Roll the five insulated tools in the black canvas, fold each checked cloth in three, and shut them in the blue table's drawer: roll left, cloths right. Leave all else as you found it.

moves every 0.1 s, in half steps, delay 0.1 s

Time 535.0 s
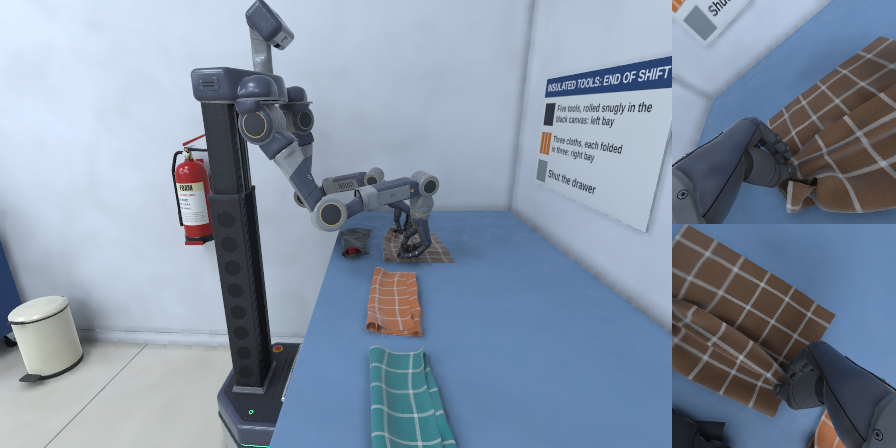C518 R550611518435574517574567492000t517540624i522552626m504548626r487547622l473549609e491569485 L560614576500600497400500503003t514464625i521447626m504446626r487450622l472445609e465582611

Lm500507499l501505500
Lt501491498i499505499m501502499
Lt501484496i499506498m501502498
L496506500500500500500t502479494i499509497m501503498l500501500
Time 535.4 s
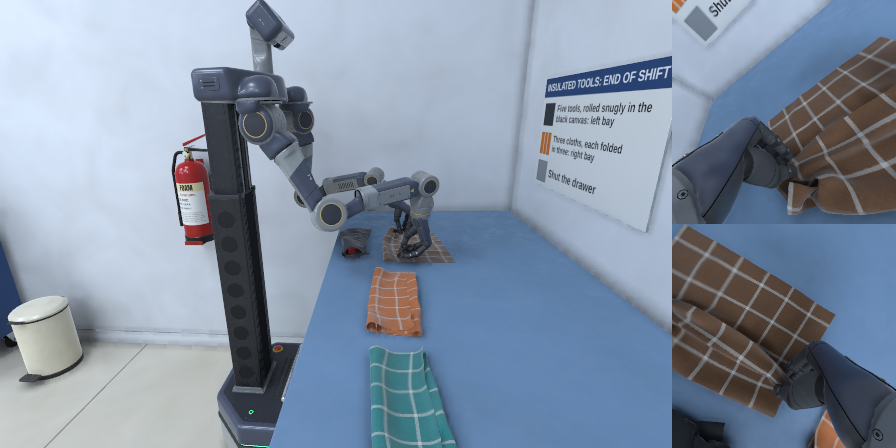C518 R550611518435574517574567492000t517540624i522552626m504548626r487547622l473549609e491569485 L561614576500600497400500503002t515465626i521449626m504449626r487453621l473451609e465582611

hold
hold
R500498500500500498500 L496504498
R500496500500500496500 L496500498500500502500
R498492498499500494500 L496494498498500504500
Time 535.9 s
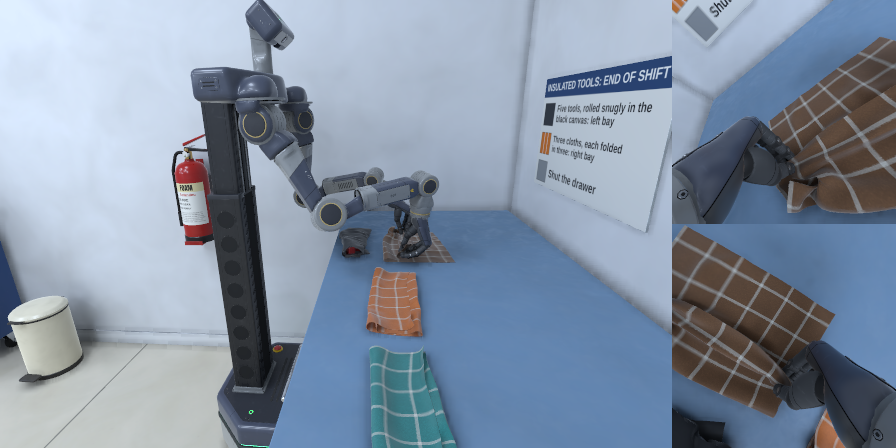C518 R550611518435574517574566492000t517540624i522552626m504548626r487547622l473549609e491569485 L560613576500600497400500503001t515464626i522449626m504447626r487453621l473451609e465582611

R498488496499500490500 L496488496499500506500t501481494m500506497e522494522
R497486494499500486500 L496480496499500506500e529492525
R497484494498500484500 L496476498499500506500
R498482496498500484500 L494474499499500508500i498510496
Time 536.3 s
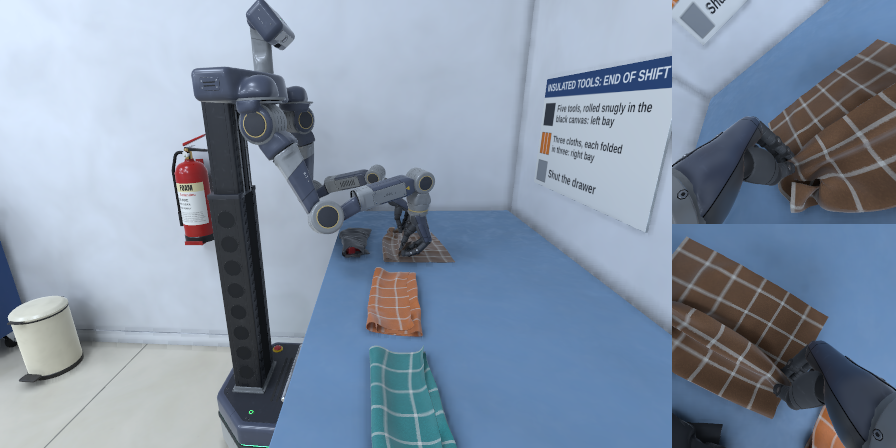C518 R550609517441579517579561492000t517540624i522552626m504548626r487547622l473549609e488571485 L560611576496600496400496503001t515463626i522448626m504447627r487453621l473451609e469581614

R498480496498500484500 L494474499499500508500
R495480494498500484500 L494474499499500508500
R495478494498500482500 L494474497499500508500t502481494
R496478496498500484500 L494476497499500508500
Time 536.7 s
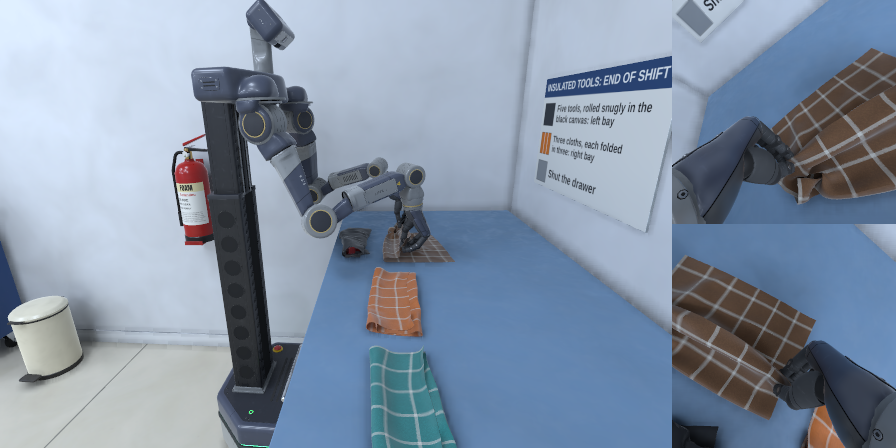C518 R550605516451586516586550491000t517540624i522552626m504548626r487547622l473549609e483573484 L559606575490599495401490503001t515463626i521447626m504447627r487453621l473451609e475579618

R496478496498500484500 L492476497499500506500
R496480496499500486500 L492478499499500506500
R496482496499500488500 L492480499499500506500
R496486498499500490500 L494486499
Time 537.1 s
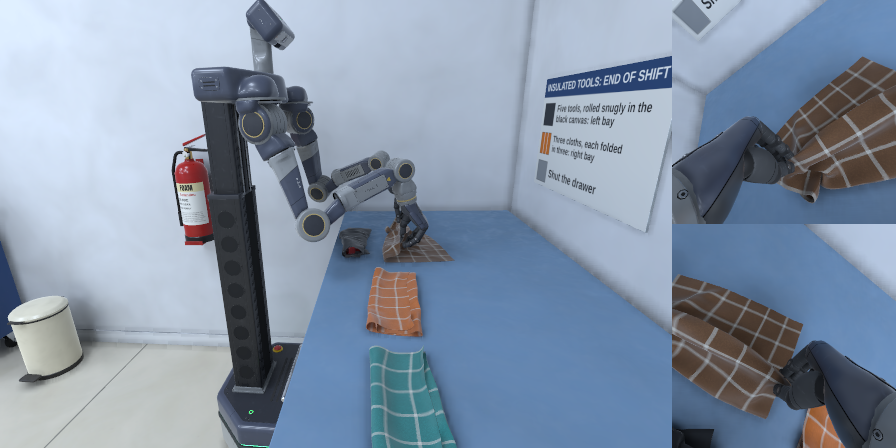C518 R550601515462591515591539490000t517540624i522552626m504548626r487547622l473549609e479575484 L557601575485599494401485503000t515462626i521447626m504447627r487453621l473451609e480578620

R496490498499500492500 L496490500500500502500
R496494498 L496494500
hold
hold
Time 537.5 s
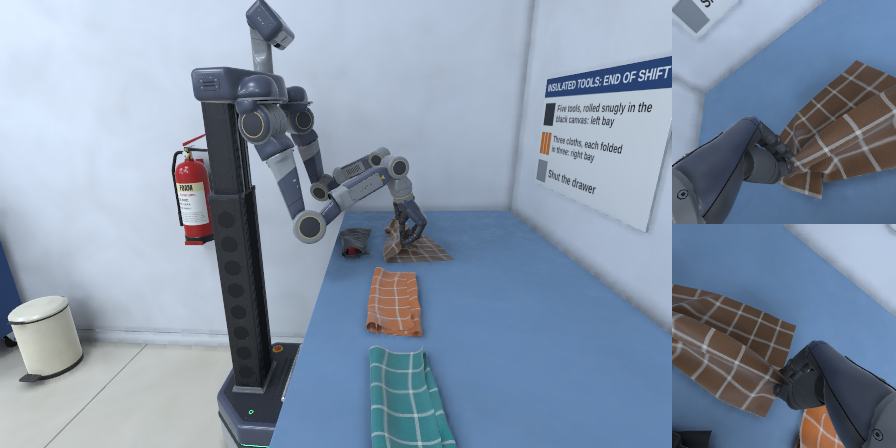C518 R550598515468594514594534490000t517540624i522552626m504548626r487547622l473549609e477576484 L556598575483598494402483503000t515462626i521447626m504447627r487453621l473451609e482577620

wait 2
Lt502482494
R498498500500500498500 Lt501486495i499508497m500504497r500497501l499497500
L498498500t501493497i499503498m500501498r500494500l500495500
R498498500500500498500 Lt500503499i500493499m500494499r501492500l500490500
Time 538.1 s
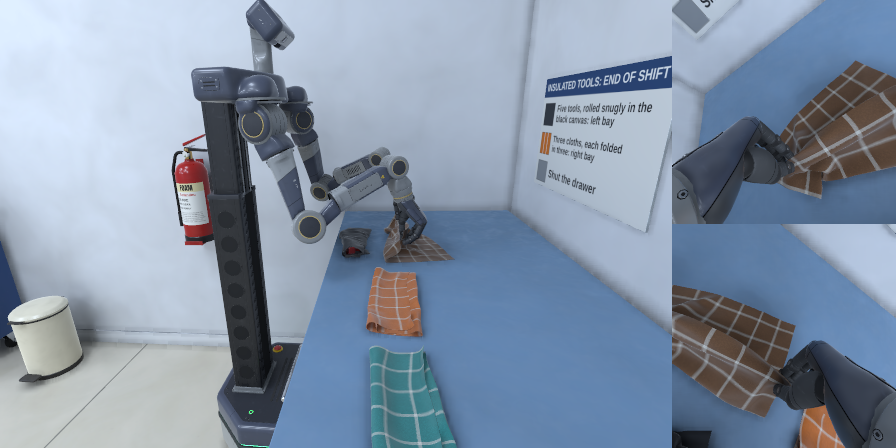C518 R550598515468594514594534490000t517540624i522552626m504548626r487547622l473549609e477576484 L556598575483598494402483503001t515462625i521447626m504446626r487451622l472450609e482577620

R498496500 Lt501499499i500498499m500499499l501495500
R498496500500500496500 L498498500t500507499i500491499m501492499r500489500l500493500
R498494500 L498496500t500504500i500496500m500497500r500494500l500494500
R498494500500500496500 L498496500498500500500t500508500i500492500m500492500r500491500l499491500
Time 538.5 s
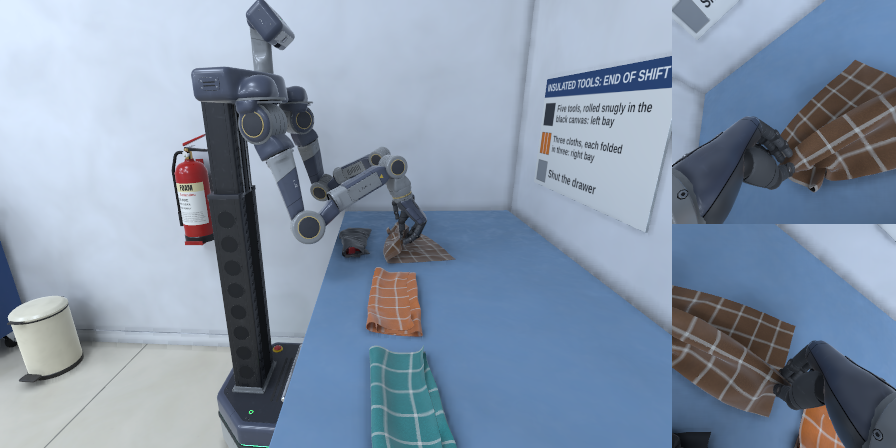C518 R550598515470594514594532490000t517540624i522552626m504548626r487547622l473549609e476577485 L556598575483598494402483503011t515466624i521440625m504440625r488440621l473441609e482577620

R498490500499500494500 L498494502494500499500t500504500i500497500m500496500r500496500l500493500
R500478500499500488500 L499488508490498497500t500506500i500495500m500494500r500494500l500493500
R502462500498500482500 L499478512483496496500m500497500l500496500
R506448499498500480500 L498472516481494496500t500505500i500495500m500496500r500495500l500495500
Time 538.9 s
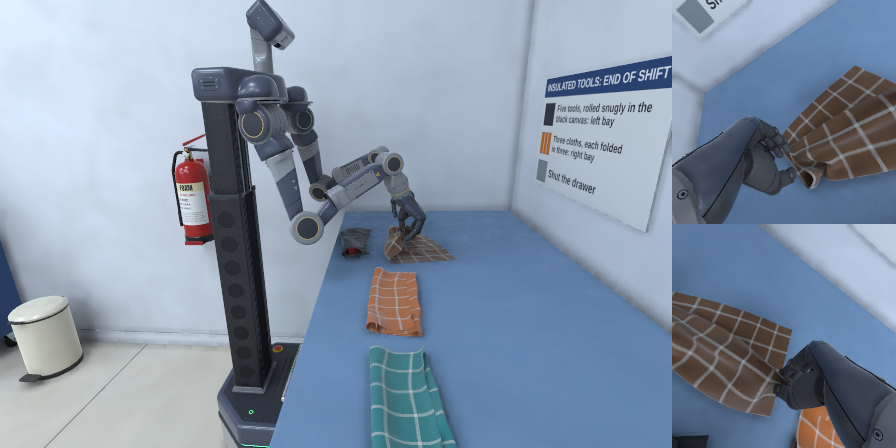C518 R551594515476596513596525490000t517540624i522552626m504548626r487547622l473549609e475577485 L557596575484598488401484503024t515472624i521434625m504433625r488433621l473431609e480577620

R510440499498500482500 L498468520481494496500m500497500
R510438501498500482500 L500474520481496496500t500504500i500496500m500496500r500496500l500496500
R510440501498500482500 L500482518479496496500t500504500i500497500m500496500r500496500l500497500
R510442501498500484500 L498488516477494496500t500504500i500497500l500497500
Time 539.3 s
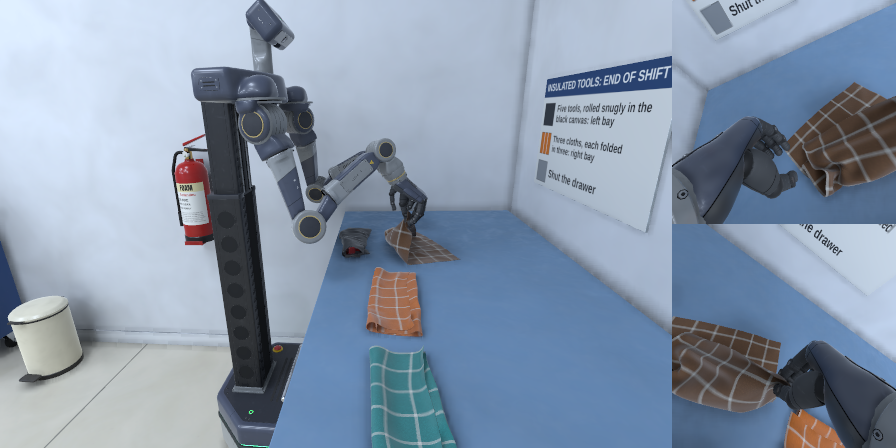C518 R553582515490599511599511489000t517540624i522552626m504548626r487547622l473549609e477576484 L557590579488595473401488502033t515477624i521429625m504429625r488428621l473426609e476578620

R510446501501500486500 L496494515475494495500t500504500i500496500m500497500r500497500l500497500
R512448501501500486500 L495496513475494495500m500497500l500497500
R512450501499500486500e529484489 L495498513475494495500t500504500i500497500m500496500r500497500l500496500
R512448499499500488500 L495498513475494495500
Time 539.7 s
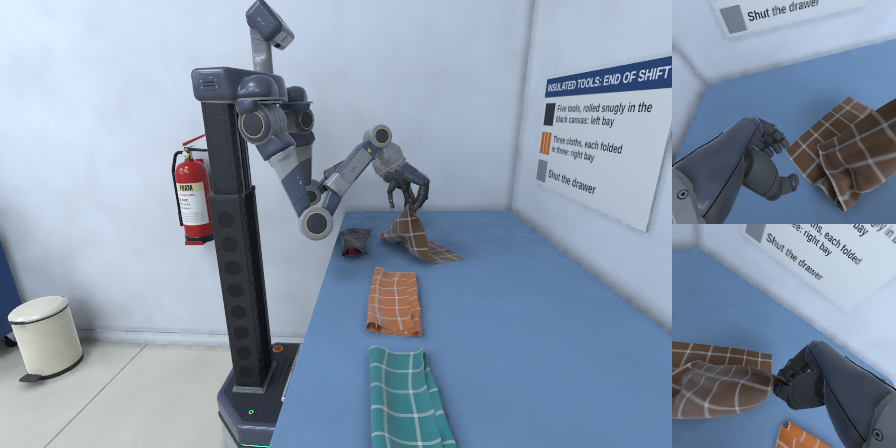C518 R557570515502599511599500489000t517540624i522552626m504548626r487547622l473549609e481574483 L557589582493589455400491499042t514481624i521425625m504425625r488425621l473422609e469581615

R512448499499500488500 L495500513473494495500t501503500i500497500m500497500r500496500l500497500
R510450501499500486500 L493500511473494495500
R510450501499500486500 L493500509475494495500t500503500i500497500m500498500r500497500l500498500
R510448501499500486500 L492502505473492495500t500502500
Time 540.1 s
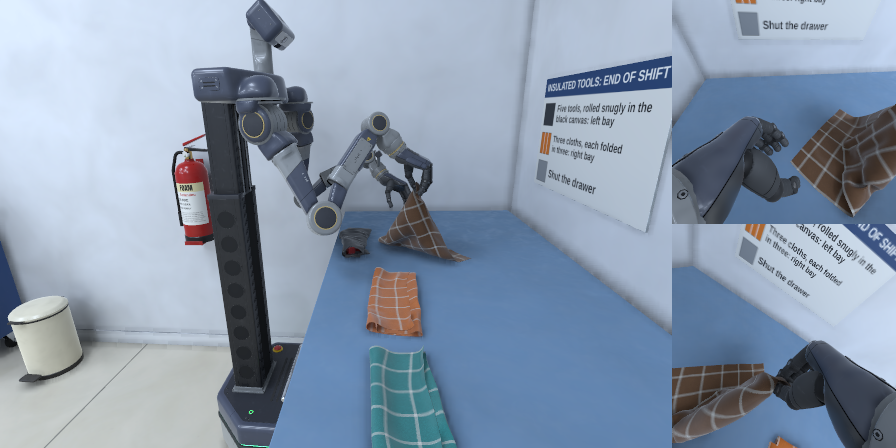C518 R560559515511599509599490489000t517540624i522552626m504548626r487547622l473549609e488570482 L556588583498579438400495496048t515484624i521422625m504421625r488421621l473419609e462582609

R510448501499500486500 L494504503471492495500t500502500m500498500l500498500
R508450501499500488500 L494504501469494493500m500499500r500499500
R508452501499500488500 L494504501469492493500t500501500i500499500m500499500r500499500
R508452501499498488500 L492506499469492493500t500501500r500499500
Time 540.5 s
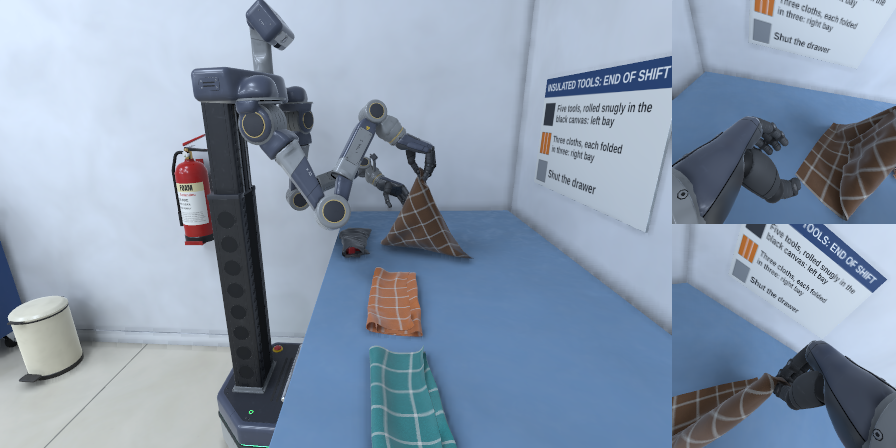C518 R563548516521597508597480489000t517540624i522552626m504548626r487547622l473549609e494566481 L556589583506563422400498491052t515487624i521420625m504420625r488419621l472417609e457582601

R508450501499498488500 L491506495469492493500t500501500i500498500m500499500r500499500l500499500
R506456501499500488500 L493506495473494495500t500501500
R504464502499500490500 L493506495477494496500
R504474500501500492500 L495506494483496496500
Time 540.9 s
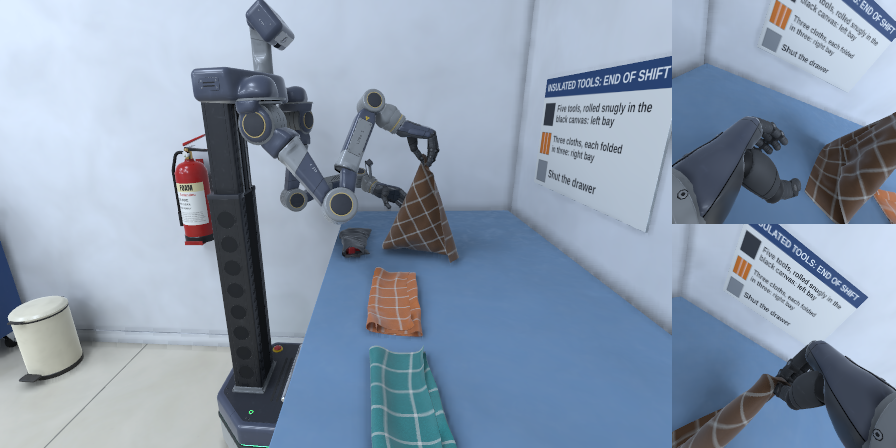C518 R566538516529595507595472490000t517540624i522552626m504548626r487547622l473549609e499562481 L555589582513544411401500486054t515487624i521418625m504419625r487418621l472416609e453582593

R502482500 L496504496490498497500
R500490500500500498500
L498498500498500500500
L498498500
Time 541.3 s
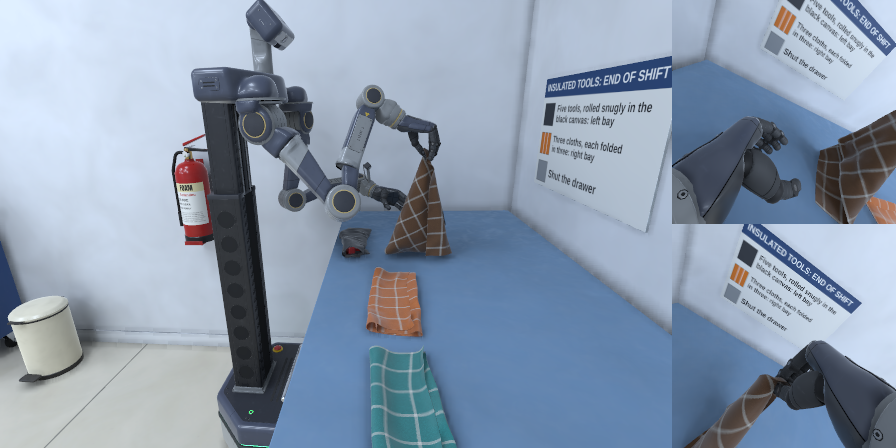C518 R566535516532595507595469490000t517540624i522552626m504548626r487547622l473549609e501560481 L554590581515538409401500484054t515488624i521418625m504419625r487418621l472416609e452581591

hold
hold
R496492500e499490494 L498492498e504492496
R496480500e501478494 L498480498e504480496
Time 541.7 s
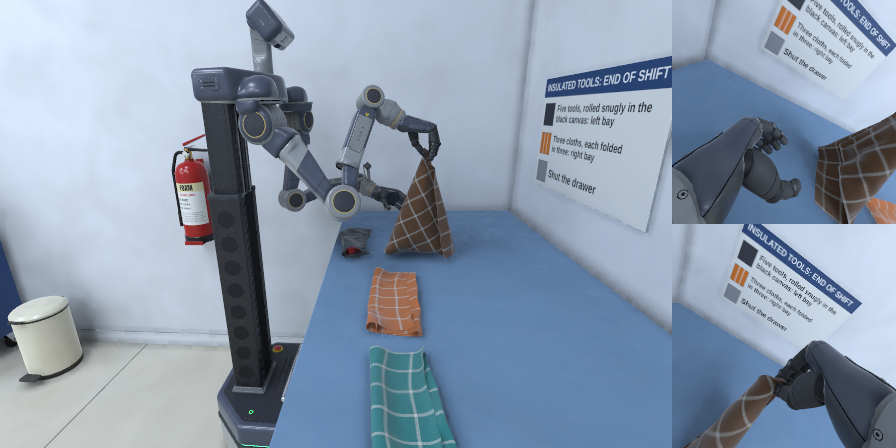C518 R566535516532595507595469490000t517540624i522552626m504548626r487547622l473549609e501560481 L554590581514538408401500484054t515488624i521418625m504419625r487418621l472416609e452581591

R498466498e500466498 L498468500e502468500
R498456498e502458500 L498456500e500460502
R498448500e506450501 L498448500e500458504
R498450500e506452501 L498450500e500460504
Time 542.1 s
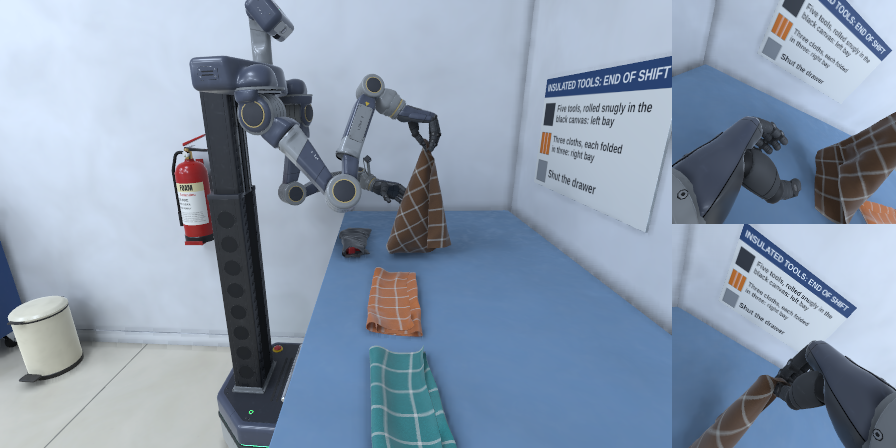C518 R566526516532595507595469490000t517540624i522552626m504548626r487547622l473549609e501553480 L554582581515537408401500484054t515488624i521418625m504419625r487418621l472416609e452575590

R498456500e504456500 L498456500e500460502
R496458500e500460500 L498460500e500460502
R496458500e500460500 L498460500e500460502
R496458500e500460500 L498458500e500460502
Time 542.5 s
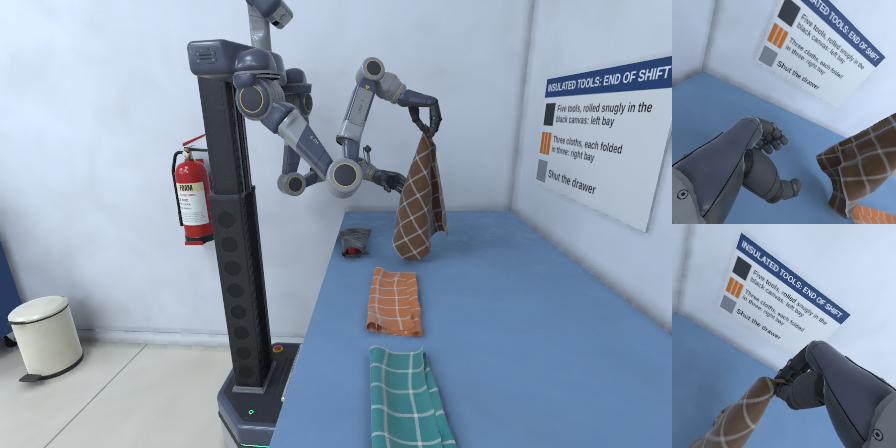C518 R566516516532595507595469490000t517540624i522552626m504548626r487547622l473549609e502543480 L554572581514538408401500484054t515488624i521418625m504419625r487418621l472416609e453566590

R498460500e500460500 L498458500e500460502
R498460500e498460500 L498460500e500460502
R498460500e498460500 L498460500e500460502
R498456498e500458500 L498458500e500460502
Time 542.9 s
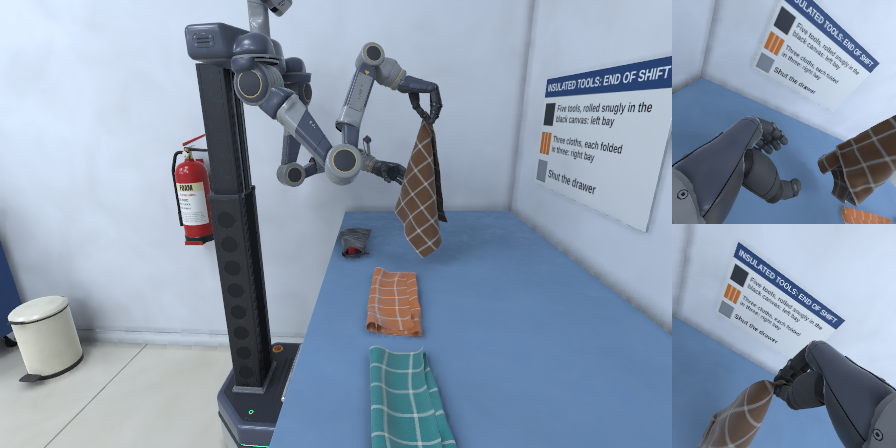C518 R566508516532595507595469490000t517540624i522552626m504548626r487547622l473549609e502534480 L555563581514538408401500484054t515488624i521418625m504419625r487418621l472416609e453557590

R496458498e500460500 L496458500e500460502
R496460500e500460500 L496460500e500460502
R498468500e494466501 L498466498e500460500
R498478500e490476499 L498478500e500466500
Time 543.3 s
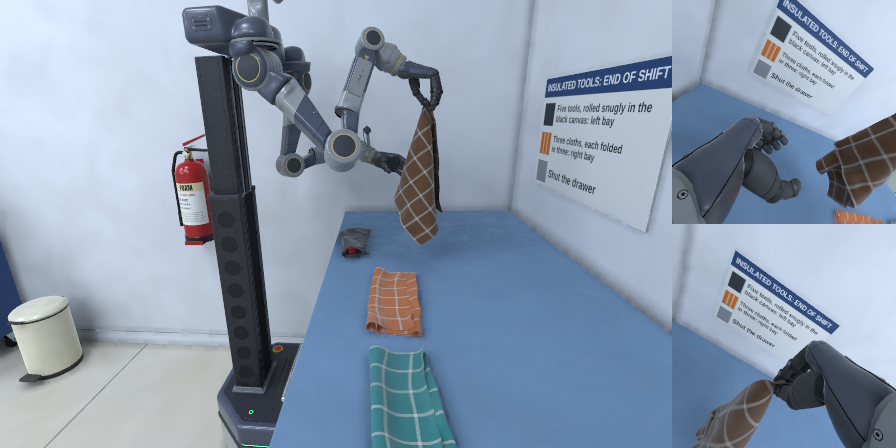C518 R566499516532595507595469490000t517540624i522552626m504548626r487547622l473549609e502525480 L554554581514538408401500484054t515488624i521418625m504419625r487418621l472416609e452548590

L498492500
hold
hold
hold
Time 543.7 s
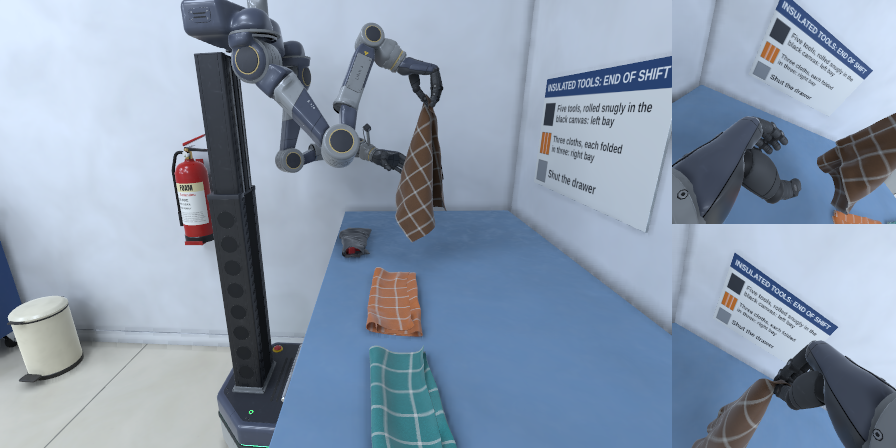C518 R566497516532595507595469490000t517540624i522552626m504548626r487547622l473549609e500523480 L554553581515538408401500484054t515488624i521418625m504419625r487418621l472416609e452543590

hold
hold
hold
hold
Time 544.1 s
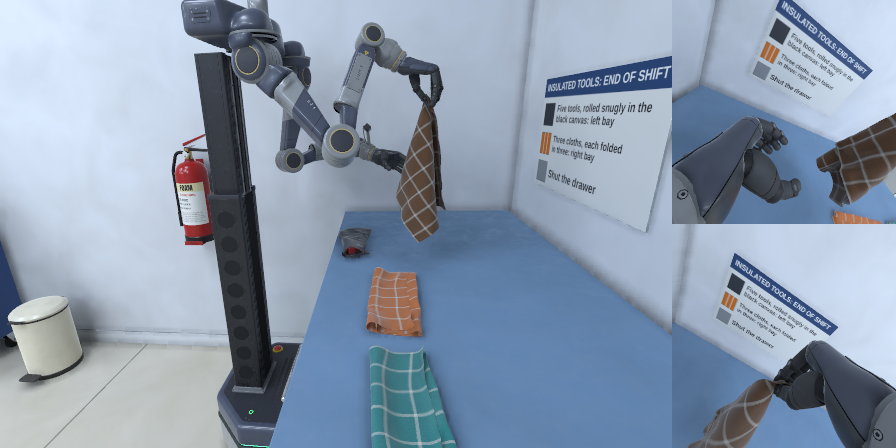C518 R566497516532595507595469490000t517540624i522552626m504548626r487547622l473549609e501522480 L554553581514538408401500484054t515488624i521418625m504419625r487418621l472416609e452544590

hold
hold
hold
hold
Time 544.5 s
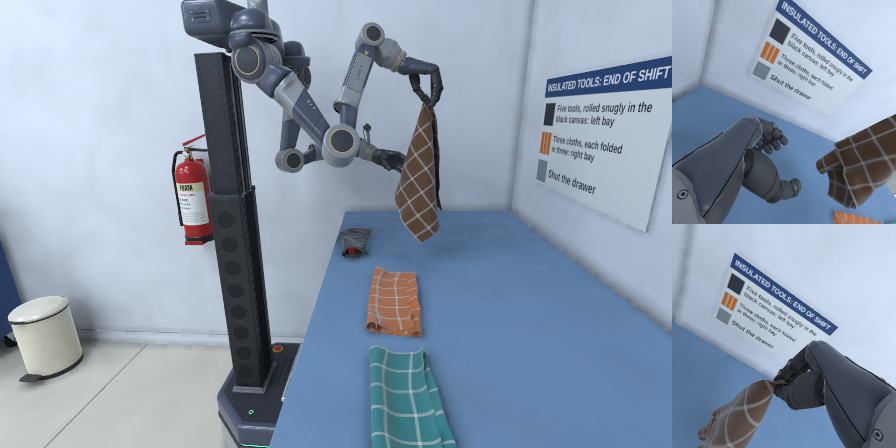C518 R566497516532595507595469490000t517540624i522552626m504548626r487547622l473549609e501522480 L554553581515538408401500484054t515488624i521418625m504419625r487418621l472416609e452544590

hold
hold
hold
hold
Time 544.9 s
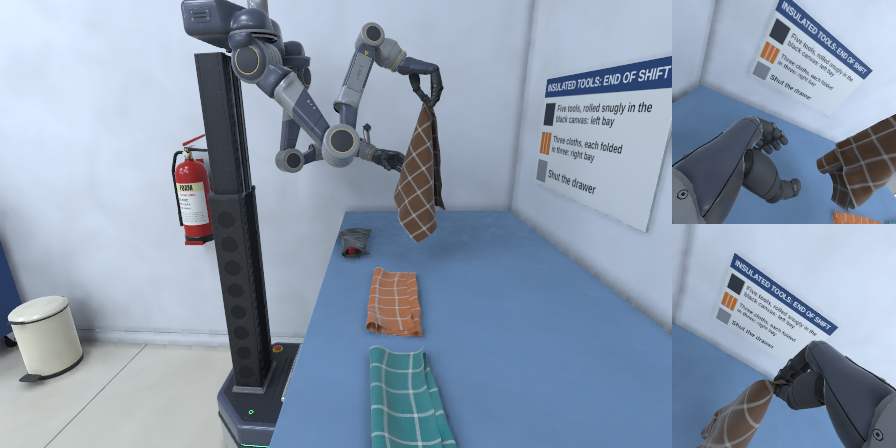C518 R566497516532595507595469490000t517540624i522552626m504548626r487547622l473549609e501522480 L554553581515538408401500484054t515488624i521418625m504419625r487418621l472416609e452544590

hold
hold
hold
hold
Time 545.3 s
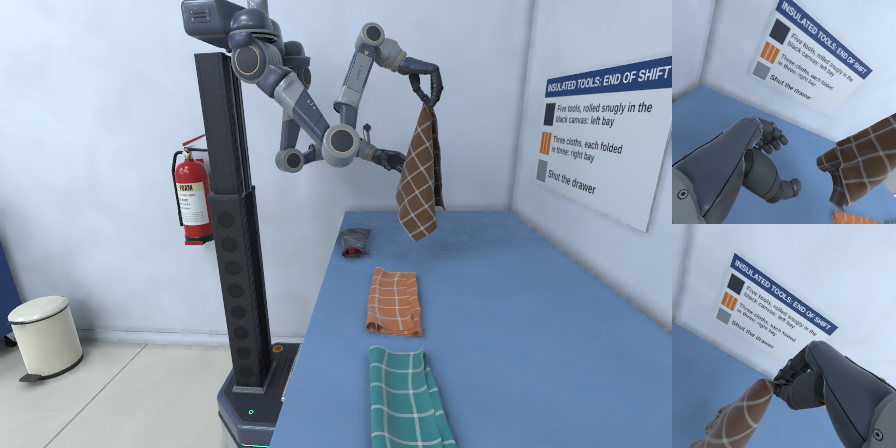C518 R566497516532595507595469490000t517540624i522552626m504548626r487547622l473549609e501522480 L554553581515538408401500484054t515488624i521418625m504419625r487418621l472416609e452544590

hold
hold
hold
hold
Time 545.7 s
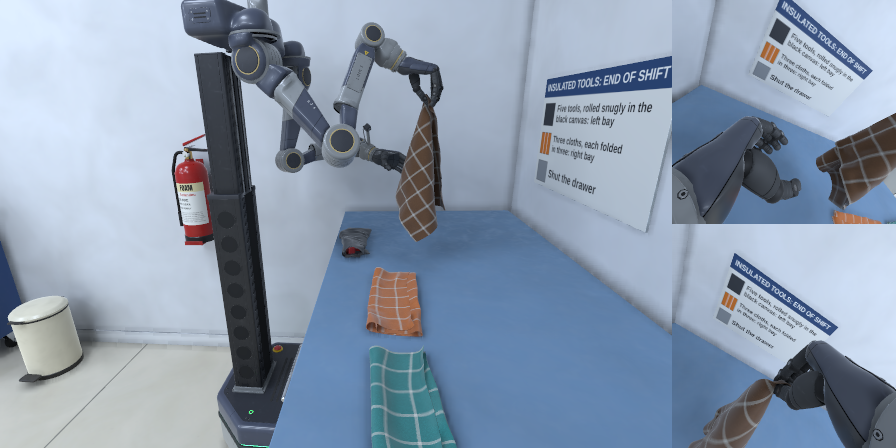C518 R566497516532595507595469490000t517540624i522552626m504548626r487547622l473549609e501522480 L554553581515538408401500484054t515488624i521418625m504419625r487418621l472416609e452544590

hold
hold
hold
hold
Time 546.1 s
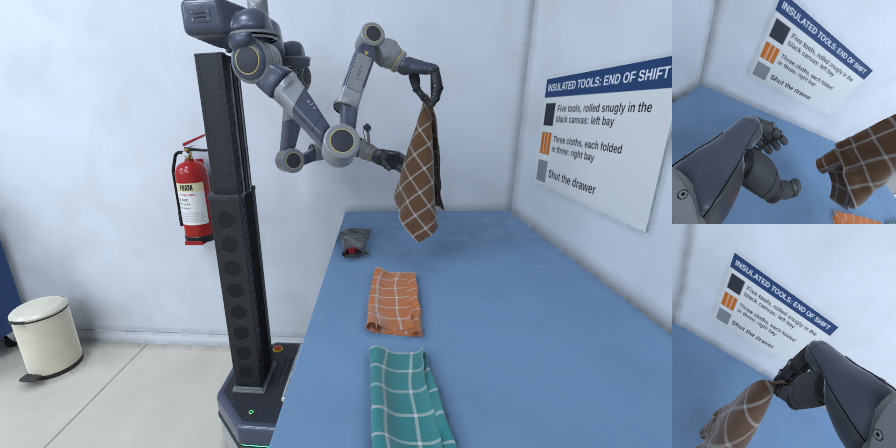C518 R566497516532595507595469490000t517540624i522552626m504548626r487547622l473549609e501522480 L554553581515538408401500484054t515488624i521418625m504419625r487418621l472416609e452544590

hold
hold
hold
hold
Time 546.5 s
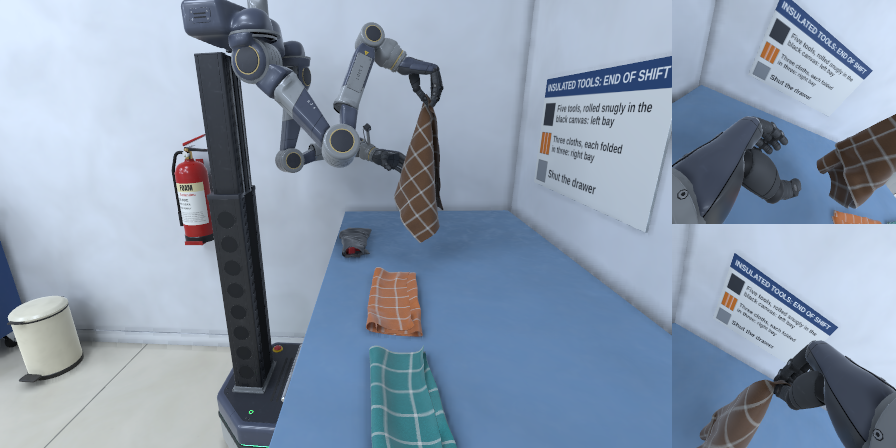C518 R566497516532595507595469490000t517540624i522552626m504548626r487547622l473549609e501522480 L554553581515538408401500484054t515488624i521418625m504419625r487418621l472416609e452544590

hold
hold
hold
hold
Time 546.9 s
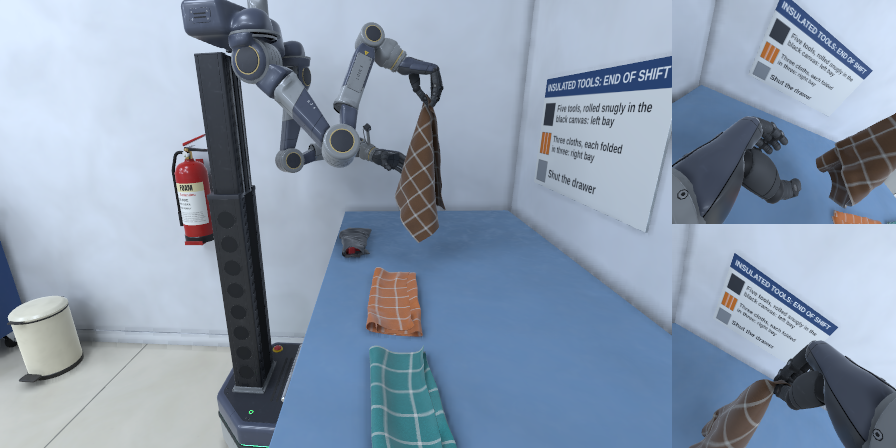C518 R566497516532595507595469490000t517540624i522552626m504548626r487547622l473549609e501522480 L554553581515538408401500484054t515488624i521418625m504419625r487418621l472416609e452544590

hold
hold
hold
hold
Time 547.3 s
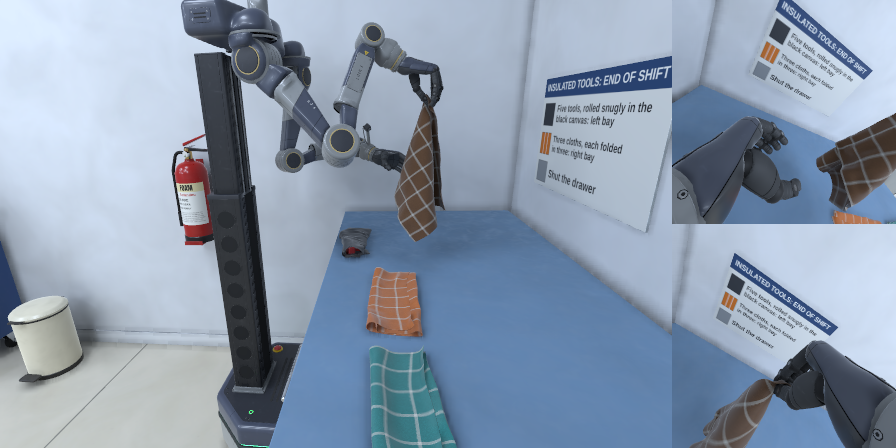C518 R566497516532595507595469490000t517540624i522552626m504548626r487547622l473549609e501522480 L554553581515538408401500484054t515488624i521418625m504419625r487418621l472416609e452544590

hold
hold
hold
hold
R496498500500498500500 L498498498
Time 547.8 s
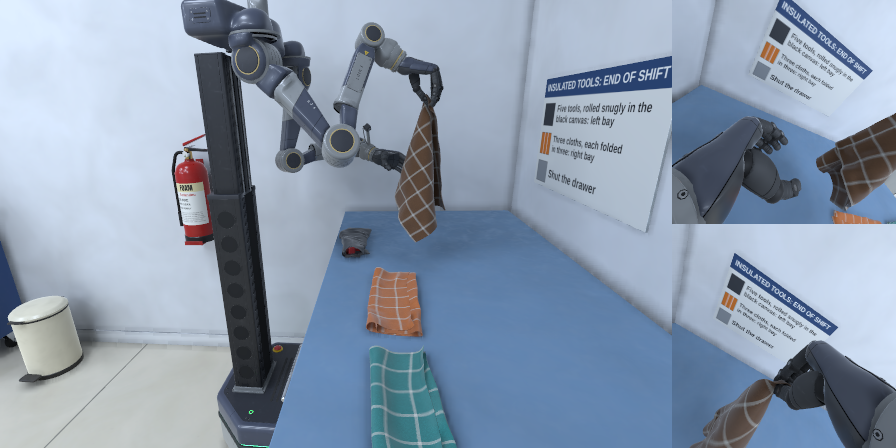C518 R566497516532595507595469490000t517540624i522552626m504548626r487547622l473549609e501522480 L554553581515538408401500484054t515488624i521418625m504419625r487418621l472416609e452544590

R496498498500492500500 L498498496
R496498498498486498500 L497500492498502500500
R496500498498482498500 L497500488i500501500l500501500
R494500499498478500500 L499500486498504498500
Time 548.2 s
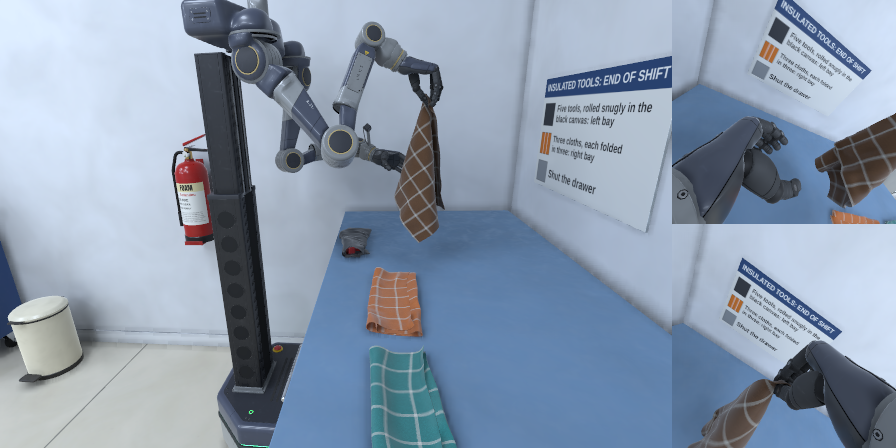C518 R566497516532594509595469498000t516540624i522552626m504548626r487547622l473549609e500523479 L554553580514537408401500485054t515488624i521418625m504419625r487418621l472416609e452544590

R494498499498474500500 L499500486496504498500t500499500m500501500
R494498499498472498500 L499502486496504500500
R494498499498472498500 L498502484498504500500t500498500i500501500r500501500
R494498499498474500500 L499500486498504500500t500499500
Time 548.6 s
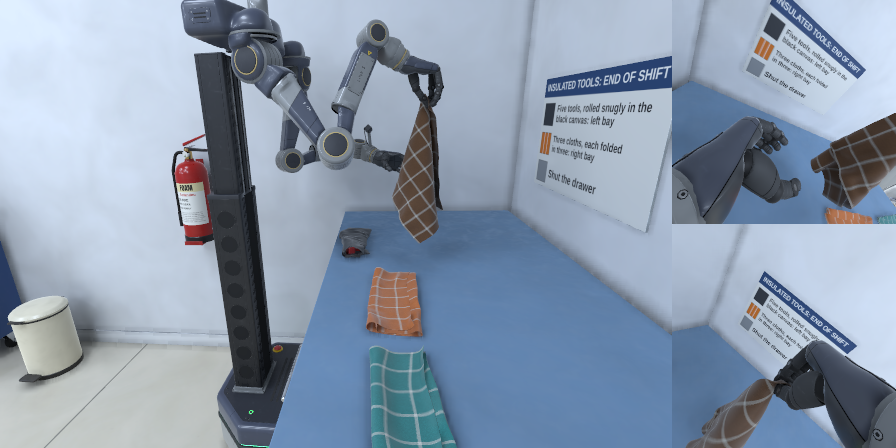C518 R565497516530595513593468517000t516540624i522552626m504548626r487547622l473549609e498524477 L555553577511535407401500488053t515487624i521419625m504419625r487418621l472417609e452544590

R494498499498474500500 L499500486496504500500t500499500l500501500
R494498499498472498500 L498502484496504498500
R494498499498472498500 L498502484t500499500r500501500
R494500499498472500500 L499500486498502500500i500501500m500501500
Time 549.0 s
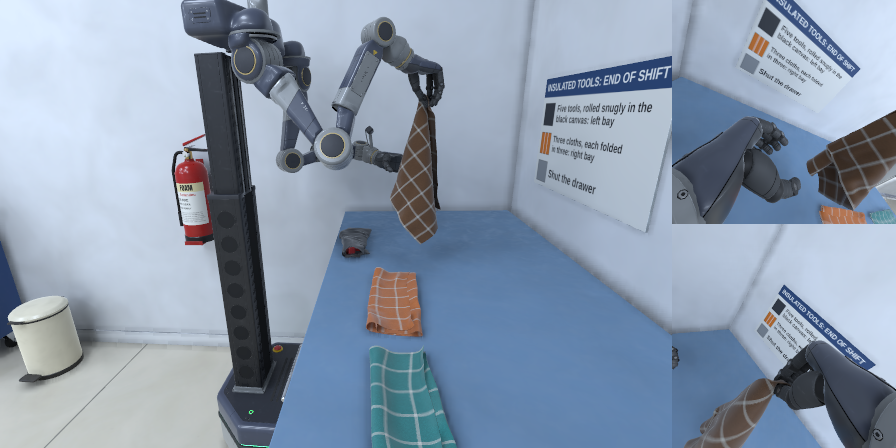C518 R564497516527595517588468537000t516540624i522552626m504548626r487547622l473549609e497524474 L555553573508532406400500491052t515486624i521420625m504419625r488419621l473418609e452544591

R494500499498472500500 L499500486496504500500m500501500l500501500
R494498501498472500500 L498502484496504498500
R496498500498474500500 L498502484496504498500r500501500
R496498498498474498500 L499500486498504500500i500501500m500501500
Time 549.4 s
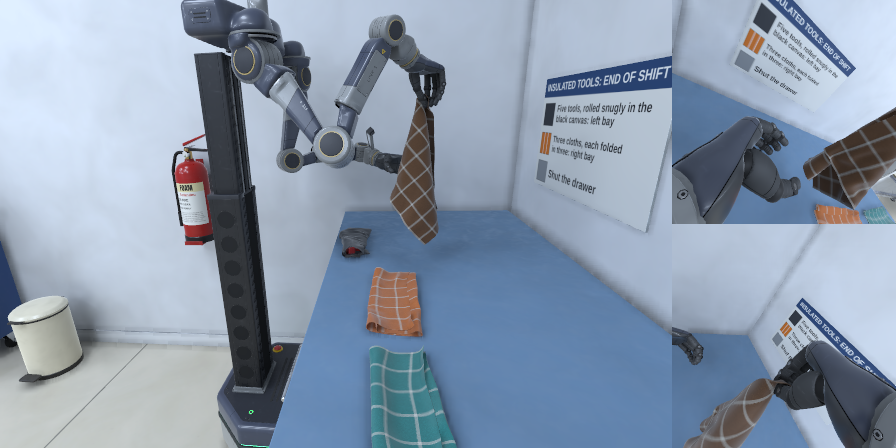C518 R563497516523595521578469555000t516540624i522552626m504548626r487547622l473549609e497522472 L555554570506530405400500494050t515486624i521421625m504420625r488420621l473419609e452544592

R494498499498472498500 L499500486498504500500m500501500
R494500501498472500500 L499500486496504500500t500495500i500503500m500501500
R494500501498472500500 L499500486t500499500i500501500r500501500l500501500
R494498499498472500500 L499502486498504498500
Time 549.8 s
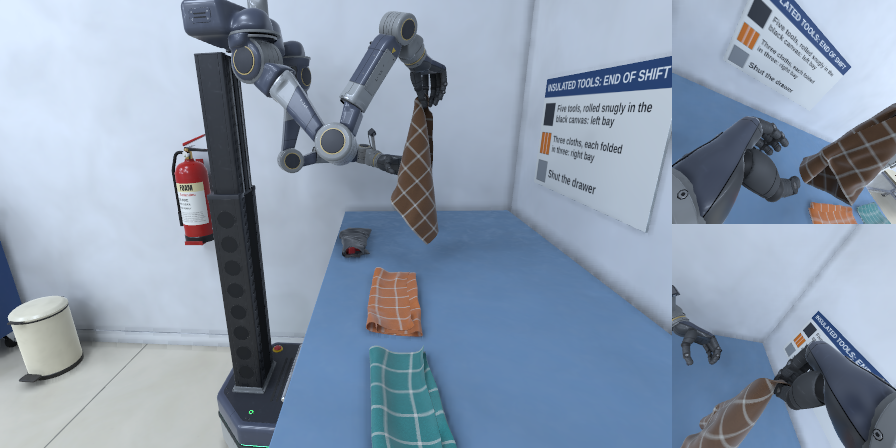C518 R563497516518595524564470571000t516540624i522552626m504548626r487547622l473549609e498521471 L555554567503528404400499497046t515483624i521422625m504421625r488421621l473419609e453544593

R494498499498474500500 L496502484496504498500t500501500m500501500
R494500501498474498500 L497500486496504500500
R494498501498472498500 L499502486498504500500r500501500l500501500
R494498501498476500500 L499502488498502500500
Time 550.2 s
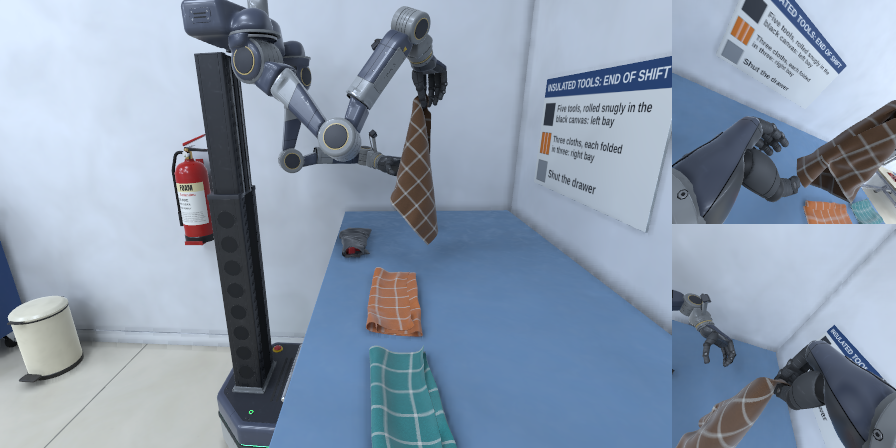C518 R562497515514596526548471583000t516540624i522551626m504548626r487547622l473549609e501518470 L555554563500526403400500500047t515484624i521422625m504422625r488421621l473419609e453544594

R496500502498480500500 L499500490498502498500
R496500502498486500500 L497498492498502498500
R496498500498490500500 L497498494
hold
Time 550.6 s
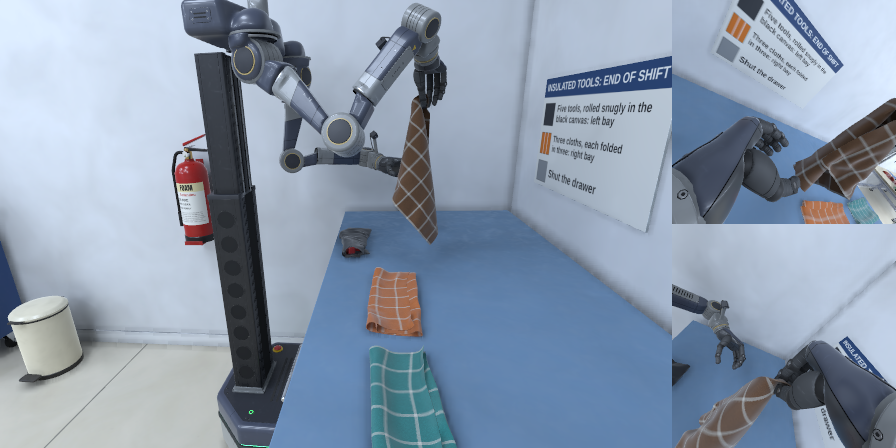C518 R561497515510596526536472589000t516540624i522551626m504548626r487547622l473549609e503515469 L555555561499524403400500501047t515484624i521422625m504422625r488422621l473420609e453544595

hold
hold
L500498496498504500500
L503496488498506500500t500495500i500503500m500501500r500501500l500501500
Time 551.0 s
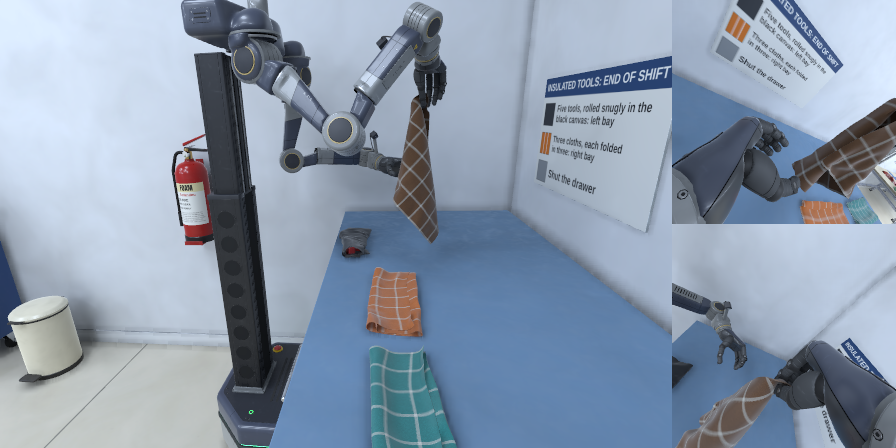C518 R561497515510596526535473590000t516540624i522551626m504548626r487547622l473549609e503514469 L555554561498524403400500502047t515484624i521422625m504422625r488422621l473420609e453544595

L506494477498510500500t500498500i500502500m500502500
L509494469498512500500t500496500i500502500r500503500l500503500
L510492463496516500500t500499500i500502500m500502500l500502500
L512490459496518500500t500496500i500502500m500501500r500503500l500503500
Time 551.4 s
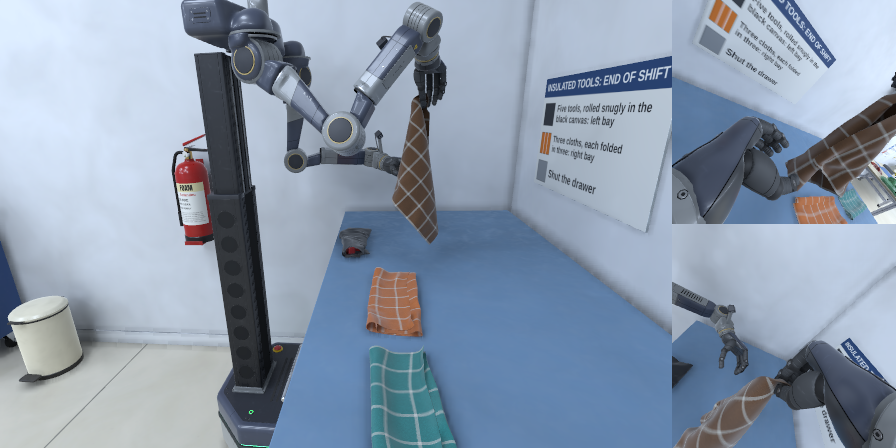C518 R561497515510596526535473590000t516540624i522551626m504548626r487547622l473549609e503515469 L556553555490522403401500510041t515480624i521425625m504424625r488424622l473422609e457545602

L510490459496518500500t500499500i500502500m500503500
L508490459496520500500t500497500i500502500m500501500r500503500l500503500
L506492461496520500500t500499500i500502500m500503500r500502500
L502494464496518500500t500497500m500501500e554486534
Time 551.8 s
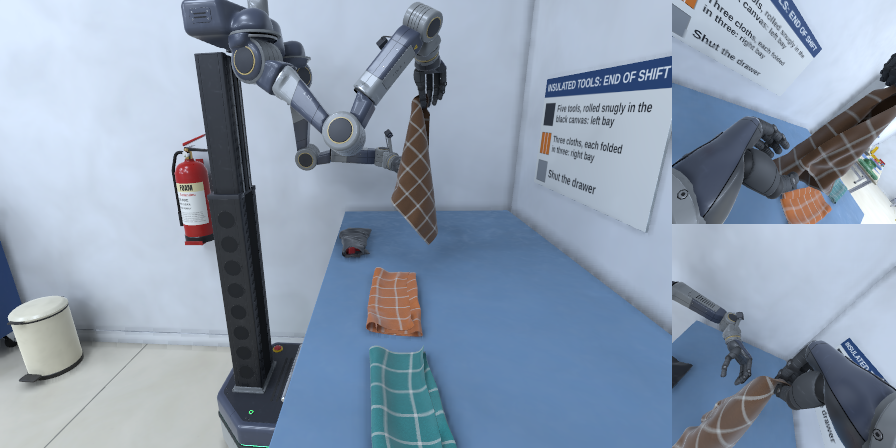C518 R561497515510596526535473590000t516540624i522551626m504548626r487547622l473549609e503515469 L559551546475519405403500526036t515478624i521427625m504426625r488427622l473425609e468544614

L499496468496512500500t499500500i500501500m500502500
L497496470498506500500t500496499i500502500
L495496470t500501500i500501500
L493496473t500501500r500501500
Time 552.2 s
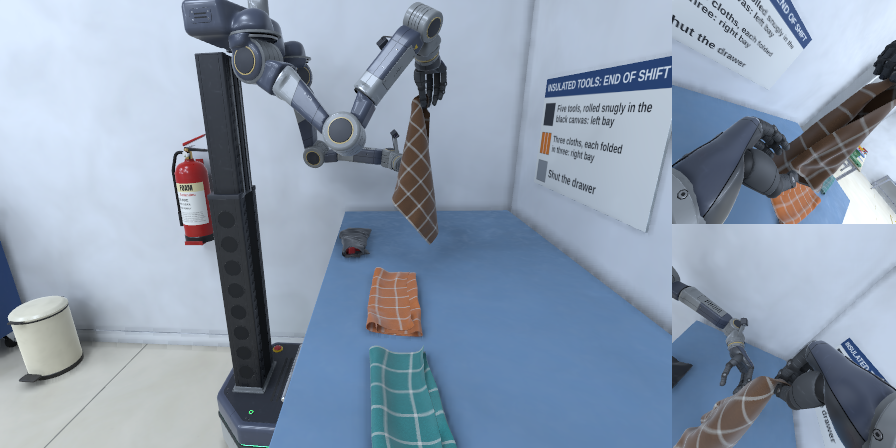C518 R561497515510596526535473590000t516540624i522551626m504548626r487547622l473549609e503515469 L559551538467517407406500534032t515475624i521429625m504429625r488428621l473426609e476541618

L491496473500502500500
L489496473
L489498477
L486498479500502500500l500501500
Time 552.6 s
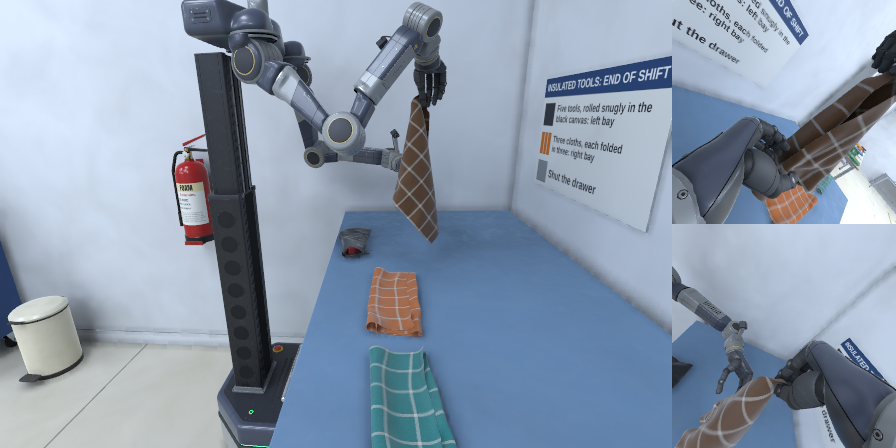C518 R561497515510596526535473590000t516540624i522551626m504548626r487547622l473549609e503515469 L557550532466517408406500535033t515477624i521429625m504429625r488429621l473426609e477541617

L486498483t500496500i500502500m500501500
L487498487t500501500i500499500m500499500r500501500l500502500
L489498491t500501500i500499500m500501500r499500500l500501500
L491498495i500499500r499500500
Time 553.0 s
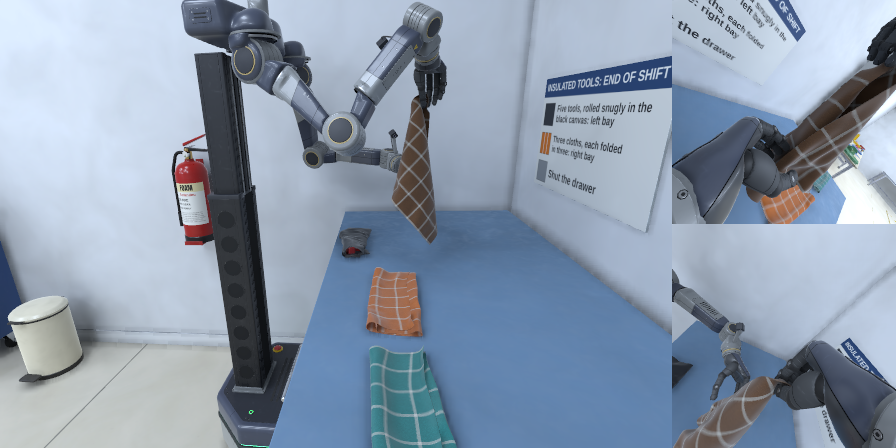C518 R561497515510596526535473590000t516540624i522551626m504548626r487547622l473549609e503515469 L555550529465517408406500535032t515476624i521430625m504429625r488429621l473428609e476542616

Lm500501500r500499500l500499500
Li500501500r501500500
hold
hold
